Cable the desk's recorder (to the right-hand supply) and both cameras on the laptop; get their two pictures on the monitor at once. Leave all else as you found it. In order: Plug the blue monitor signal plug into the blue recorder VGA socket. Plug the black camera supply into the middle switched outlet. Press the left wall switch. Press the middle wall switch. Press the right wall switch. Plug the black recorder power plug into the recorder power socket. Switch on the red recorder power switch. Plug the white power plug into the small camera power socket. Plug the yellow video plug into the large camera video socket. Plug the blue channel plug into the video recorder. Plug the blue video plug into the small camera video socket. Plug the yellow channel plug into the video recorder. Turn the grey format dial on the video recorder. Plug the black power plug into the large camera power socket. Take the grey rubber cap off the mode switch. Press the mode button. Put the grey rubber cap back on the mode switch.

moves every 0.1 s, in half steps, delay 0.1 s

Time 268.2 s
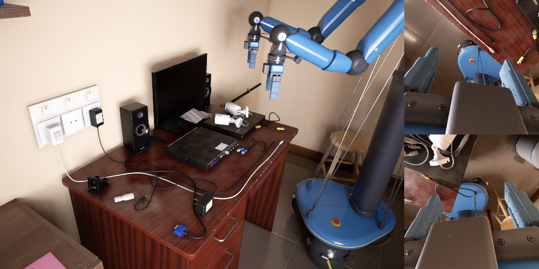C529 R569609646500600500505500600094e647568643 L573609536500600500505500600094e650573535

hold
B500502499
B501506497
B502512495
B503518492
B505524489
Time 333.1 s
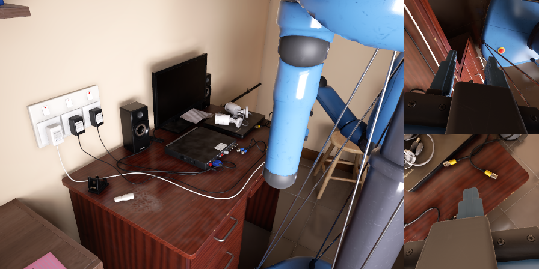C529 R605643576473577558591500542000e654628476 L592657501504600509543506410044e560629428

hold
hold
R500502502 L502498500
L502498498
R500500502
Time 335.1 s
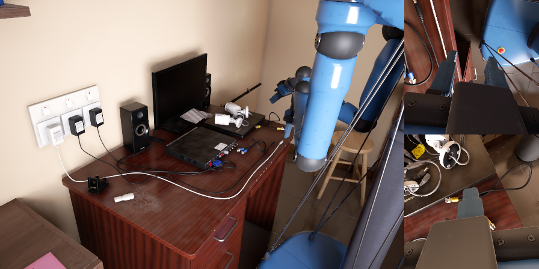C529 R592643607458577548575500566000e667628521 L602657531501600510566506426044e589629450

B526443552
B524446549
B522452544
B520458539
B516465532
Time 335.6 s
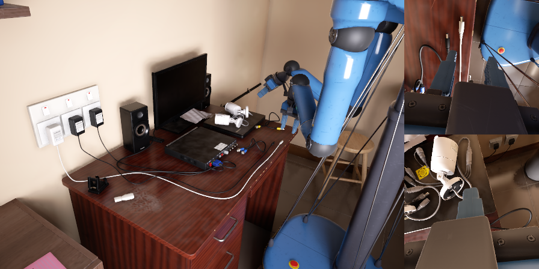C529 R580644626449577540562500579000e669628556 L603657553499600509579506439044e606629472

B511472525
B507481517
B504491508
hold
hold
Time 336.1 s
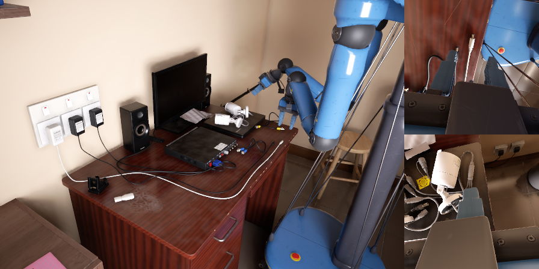C529 R574644632447577536556500583000e668628571 L603657561498600509583506445044e612629482

hold
hold
hold
R455504507501500501500 L499516501497500500477
R407508508502500504500 L496532499496500499500
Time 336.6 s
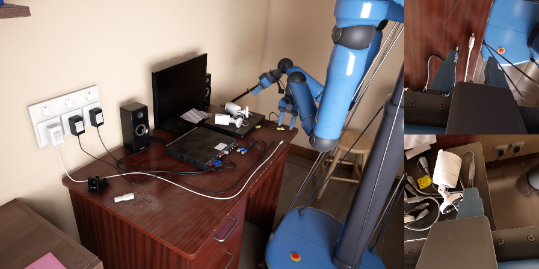C529 R573644632447577536556500583000e668628571 L602658561499600509583506445044e612629481

R387510509503500506500 L494538497494500497500
R389510510 L494536497494500497500
R391510510503498506500 L496534499496500499500
R394508510503498506500 L497536500496500499500
R394508510503500506500 L499536499496500499500
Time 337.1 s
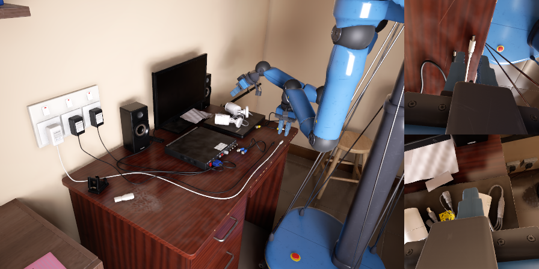C529 R543647635443573538556500583000e648625580 L601668560500600504583502445021e612629481

R391508510503500506500 L497534500496500499500
R391510510503498506500 L497532500
R398508508503498506500 L497528500
R438502504 L500528500
L501526499
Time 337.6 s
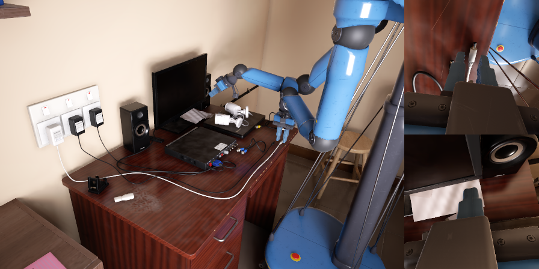C529 R514649637440570539555500583000e626613586 L600677560501600501583500445021e612629481

L503514500
R503498500
hold
hold
L499500499
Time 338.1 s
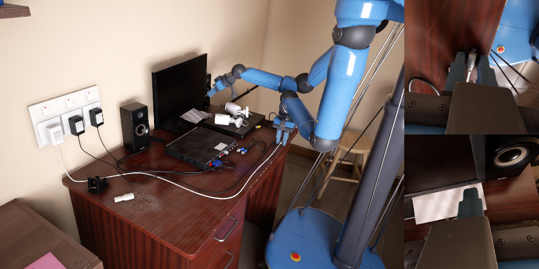C529 R514649637440570539555500583000e624612586 L601680560501600501583500445021e612629481

hold
L500500497
R500498497 L500500497
hold
R499500499
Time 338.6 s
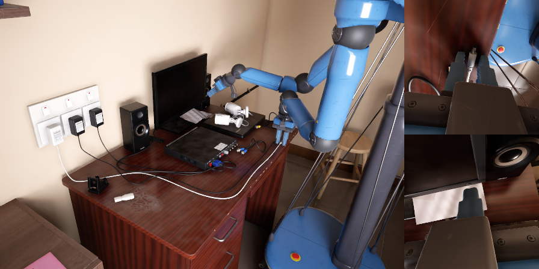C529 R514649637440570539555501583000e624612586 L601680560501600502583500445021e612629481

hold
hold
L500500500500500500479
hold
hold
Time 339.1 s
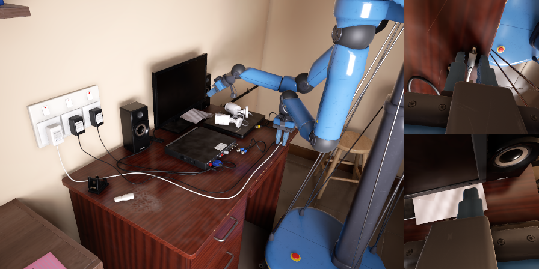C529 R514649637440570539555501583000e624612586 L600680560501600501583500444021e612629481

hold
hold
hold
hold
hold
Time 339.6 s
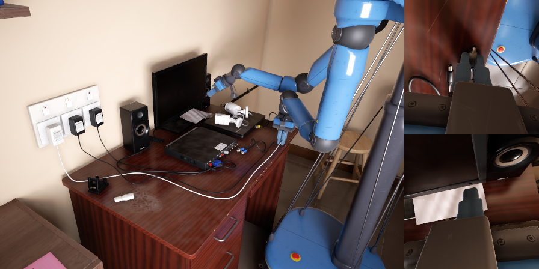C529 R513649637440570539555501583000e624612586 L600680560501600501583500444008e612629481

hold
hold
hold
hold
R496524502
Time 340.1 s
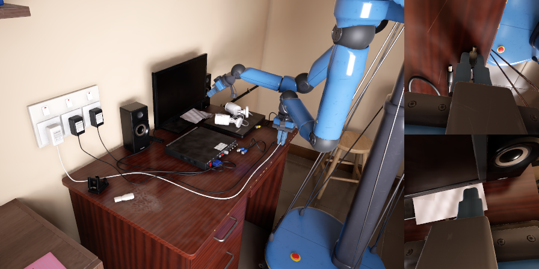C529 R513649637440570539555500583000e624612586 L600680560501600501583500444008e612629481

R489548503
R486556503
R486550503
R485534505
R485514507
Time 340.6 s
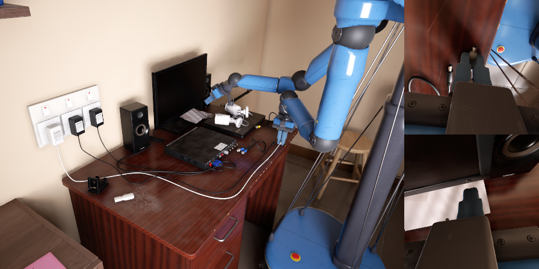C529 R510662638440570539555500583000e620609587 L600680560501600501583500445008e612629481

R485504510
R485500510
hold
R499498501
R514498491
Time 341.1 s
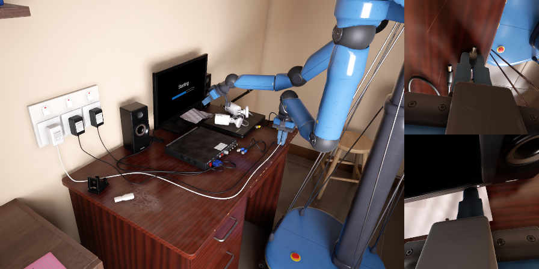C529 R507663640440570539555500583000e615605590 L601680560501600502583500444008e612629481

R532498478500496497540
R543488469498474490540
R546472463497450480540
R548466461495436476540
R553464456494426472529
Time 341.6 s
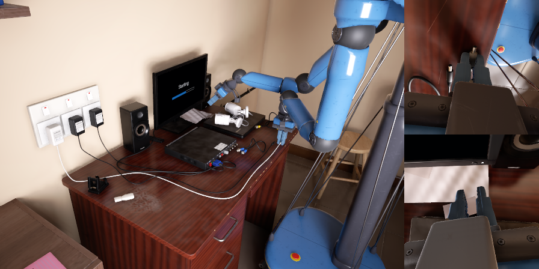C529 R517659632440576523532497595025e625613588 L600680560501600502583500445008e612629481

R558466453495422470500
R560470452498420470500
R564482450505420469500
R565492449511422471500
R567502447513422471500
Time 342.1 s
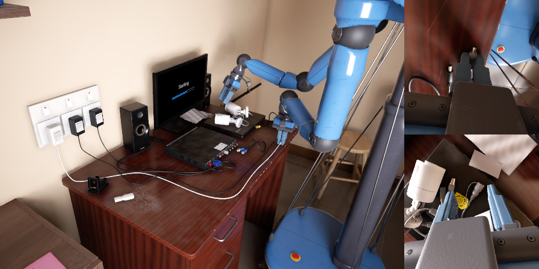C529 R534652619462591486460497591047e626612592 L600680560501600501583500445008e612629481

R568506446516420471500
R562512446519422477500
R555518445525422482500
R551520446528420485500
R548522446528422488500
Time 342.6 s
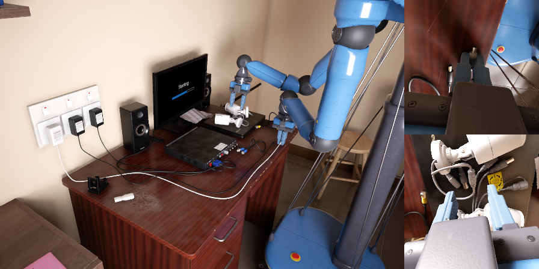C529 R551655605493599489408498538047e627614586 L600680560501600501583500445008e612629481

R532516461520446491500
hold
R500500500
hold
R500500500500500500466
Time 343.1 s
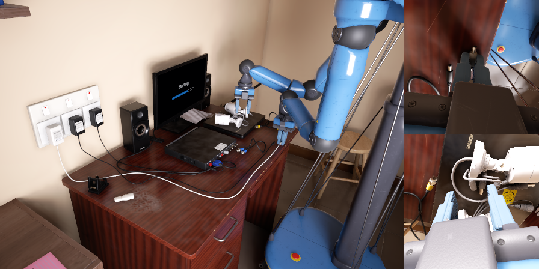C529 R556658598500600500400500508047e631618579 L600680560501600501583500445008e612629481

R500504500496498502500
R501512501490496502500
R500518503487494499500
R500518503486494500500
R500518503486496500500
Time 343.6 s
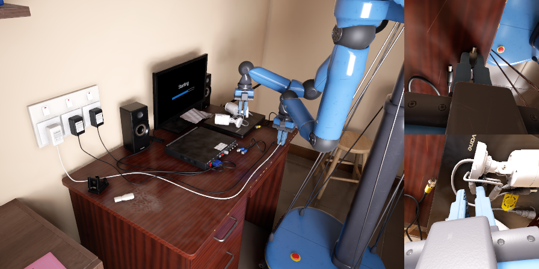C529 R556661599500600492400500504012e631618580 L600680560501600501583500445008e612629481

R503518503487496502500
R503516503487494502500
R501518501487494499500
R499518501492496500500
R500520500494498500500
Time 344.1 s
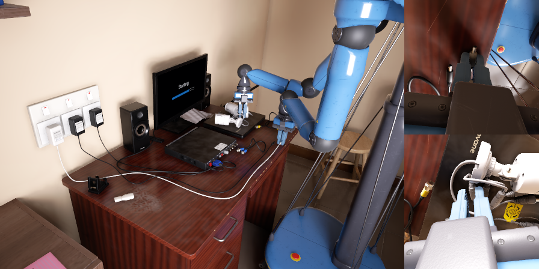C529 R556666599501598480400500499013e631617584 L600680560501600501583500445008e612629481

R501520496
R500518494500500500511
R501514496
hold
hold
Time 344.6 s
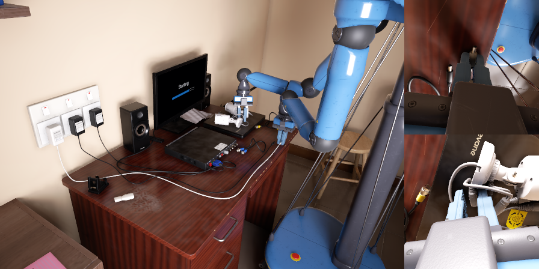C529 R556670599500598478400500499023e631617584 L601680560501600502583500444008e612629481

hold
hold
R501504499500500500489
R501504499
hold
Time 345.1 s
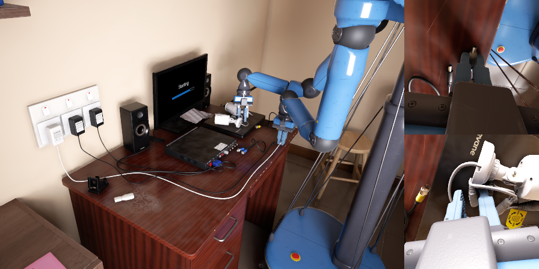C529 R556670599500598479400499499023e631617584 L601680560501600501583500445008e612629481

hold
L500500500
hold
hold
hold
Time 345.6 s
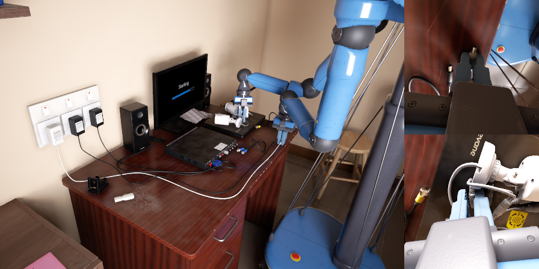C529 R556671599500598479400500499012e631617584 L601680560501600501583500445008e612629481

hold
R500502500
R499506499
R500508497
R500508497
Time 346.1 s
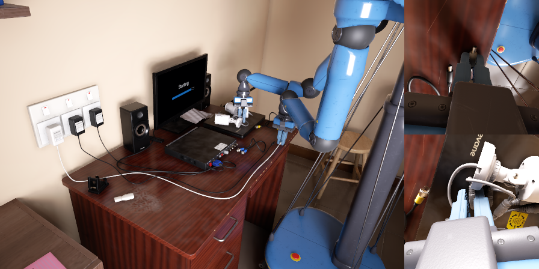C529 R556671598500598479400500499012e631617584 L601680560501600501583500445008e612629481

R501506499
hold
hold
hold
R500500500500500500488
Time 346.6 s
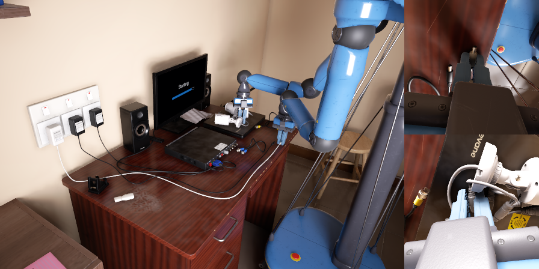C529 R556672598500598479400500499012e631617583 L601680560501600501583500445008e612629481

hold
hold
hold
hold
hold
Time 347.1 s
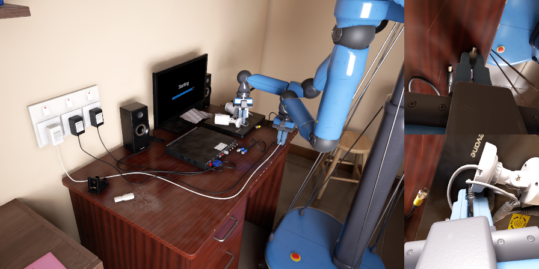C529 R556672598500598479400500499011e631617583 L601680560501600501583500445008e612629481

R499470507502502504500 L500472500
R499444513502504507500 L499446501503498500500
R502442510502512504500 L492448503503486491500
R503454506500524500500 L485462505501470482500
R506472500497542494500 L476474508499458475500
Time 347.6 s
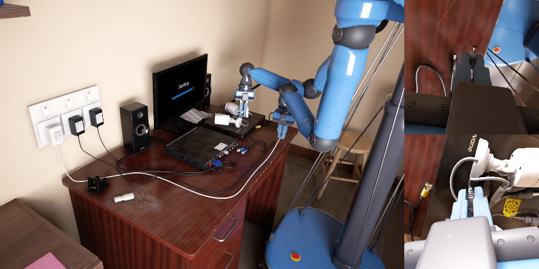C529 R557662600495598480400496506011e633618584 L599671560506600503587497451008e612629481

R508486494495556490500 L470484508501450470500
R511490491493562487500 L470486508501448467500
R512492490491564489500 L469484509501448467500
R511492491488564489500 L469484509498448468500
R511490488484564488500 L471484511498448468500
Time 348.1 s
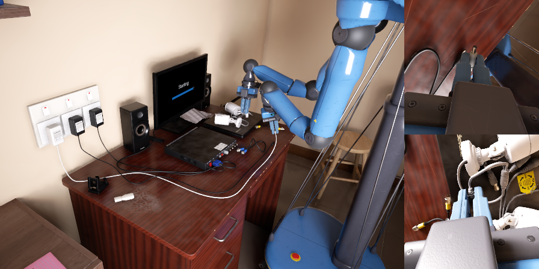C529 R559658598492597478419507558011e636619583 L591666563531594513595469497008e609628486

R510490487478564488500 L468484514498448468500
R510492487473562488500 L468484514499448466500
R510492487470560488500 L469482518502448466500
R511490486471560487500 L471482525505448469500
R511490486470560485500 L474484530511450474500
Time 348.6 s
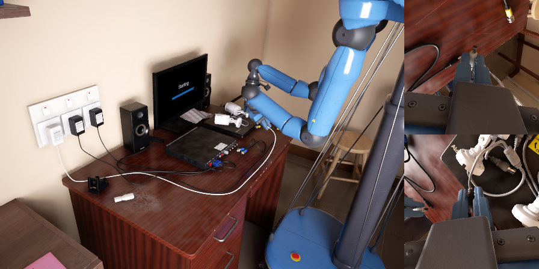C529 R562656595486591462467532589011e640621584 L582661567549580533570441540008e605628488

R510492487469560487500 L475486535514456477500
R508492488470556491500 L474490533508474486500
R508494488469554495500 L474496528
R507496490469556495500 L483500517
R507496490472556495500 L494500506
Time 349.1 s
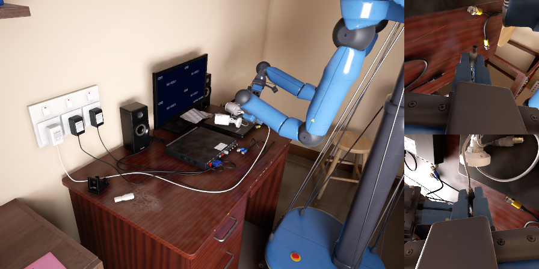C529 R564654591468579448520559578011e648624582 L575659575549571551549429551008e603628489

R508494488472552495500
R508496491474548495500
R504498496484530496500
R501500499
hold
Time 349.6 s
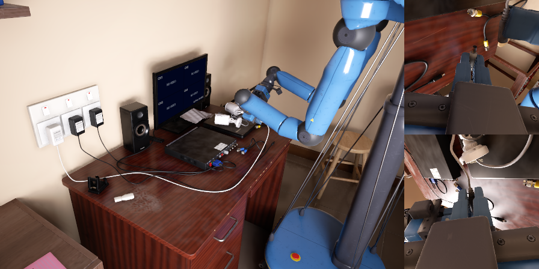C529 R566653589451570449549571551011e660627577 L575658576549571551549429551008e602627489

hold
R493510490
R487522482
R484526479
R484522482
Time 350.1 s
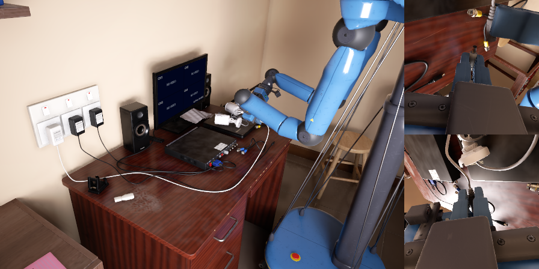C529 R564656587451570448549571551011e660627576 L575658576549571551549430551008e602627489

R494514486
R503504491 L500500500
R504500496
hold
hold
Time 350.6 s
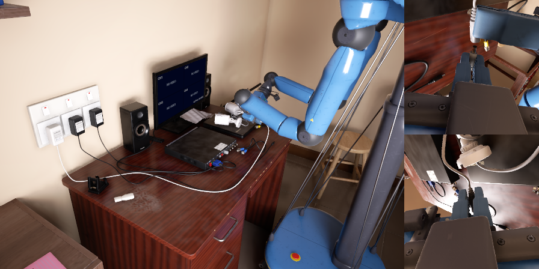C529 R563659584451571448549571551011e660627575 L575659576549571551549430551008e602627489

hold
L497500500
hold
L496498502
L494498503
L497500503
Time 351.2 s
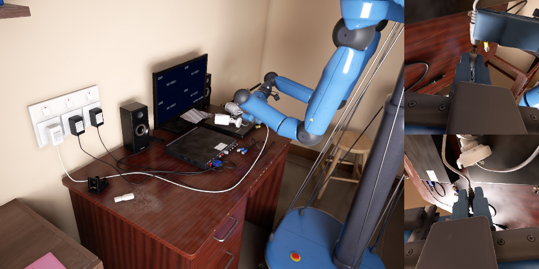C529 R563659584451571448549571551011e660627575 L574658576549571551549429551008e602627490

hold
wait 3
L499498501
L497498503
L497500503
L497500503
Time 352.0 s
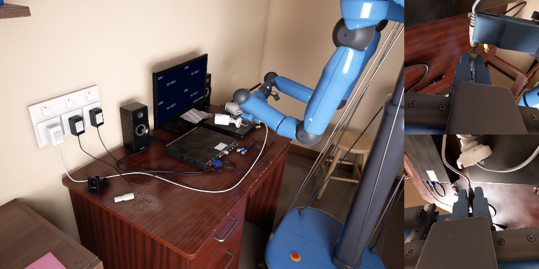C529 R563659584451571448549571551011e660627575 L574658576549571551549430551008e601627490

L497500503
L494498506
R501498499500500500500 L493498507
L493500507
hold
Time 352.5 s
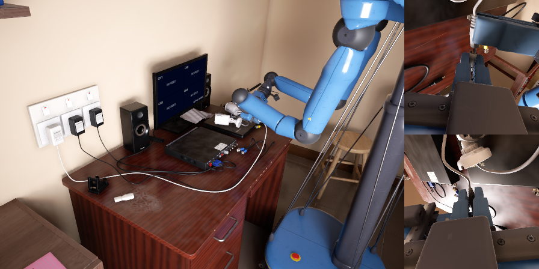C529 R562658585450571449549571551011e660627575 L573658577549571550549429551008e600627491

hold
hold
L499500501
L500500500
R506500494 L496498502
L493496502
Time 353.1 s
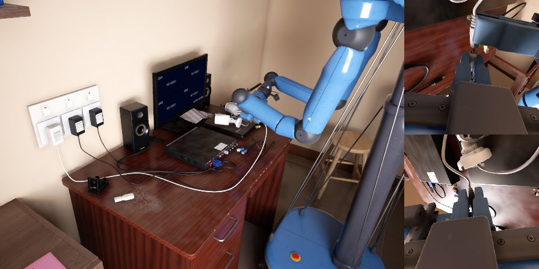C529 R562659585451571449549571551011e660627575 L573658577549571551549429551008e600627491

L493496504
L497498506
L500500506
hold
L499502504
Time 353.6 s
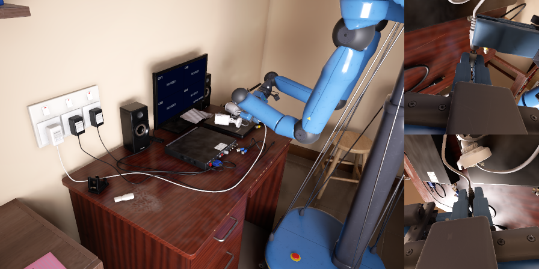C529 R563659585451571449549571551011e660627575 L573658577549571550549430552008e600627492

L499502504
L499502504
L499504501
L497502500
L496500499500498500500
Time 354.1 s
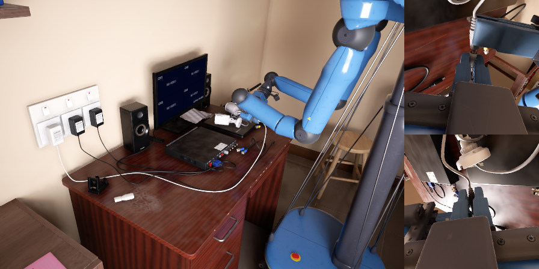C529 R563659585451571450549570552011e661628575 L573659578549571551549429551008e600627492

hold
L496498502
L496496502
hold
hold
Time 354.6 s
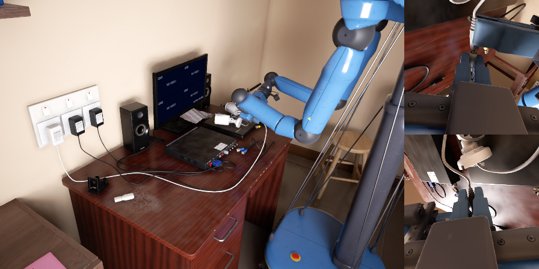C529 R562659584450570449549571551011e661628575 L573658577549571551549429551008e600627492

L496500504
hold
L496500504
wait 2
L490500507
L486500512
L482500516
L481500517
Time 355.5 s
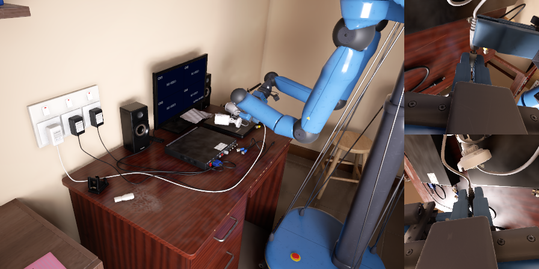C529 R562659585450571451549571551011e661627575 L572658578550571550549429551008e599627493

hold
hold
hold
hold
L497498503
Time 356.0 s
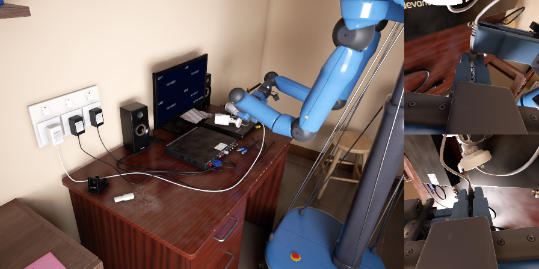C529 R562658585449571451549571551010e660627575 L570659579550571550548429552008e597626494

L503498497
L507498496
L510498493
hold
hold
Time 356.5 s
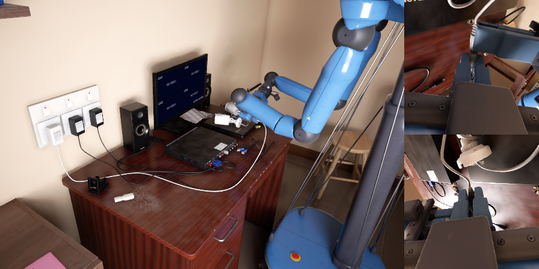C529 R563658584451571449549571551010e661628575 L572659578548571551548430552008e599627492

hold
R497502500501500501510 L500500500
L499500501
R499500501500502500500
R501496501500502500500
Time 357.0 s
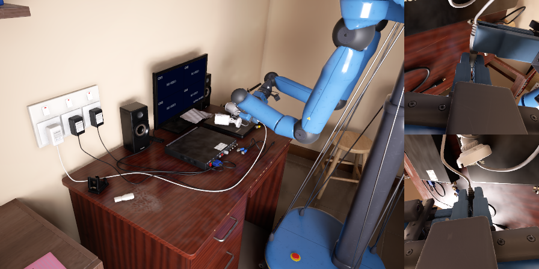C529 R563659584451570449548571551014e661628575 L572659578549571551548429552008e599627492

R510482512503502503500
R520470522502502504528 L500498500
R525470526503502506500
R525478523509494505500 L500502500497500503500
R526492519524468501500 L498514496484506520500
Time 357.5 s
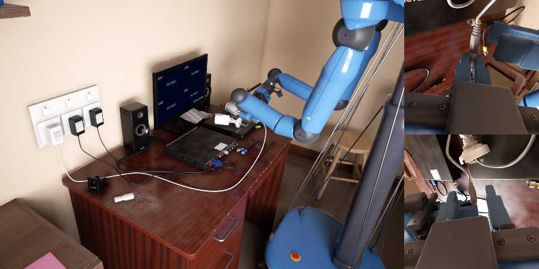C529 R566653588448570451547572551048e663628575 L572658578549571551549429552008e599627492

R526506516541442498500 L495524490468510536500
R524516515551430496500 L494526486462512543500
R525518518554426496500 L494524486462512546500
R525516518554426501500 L494524486462512546500
R522516518552424506500 L493522485462512543500
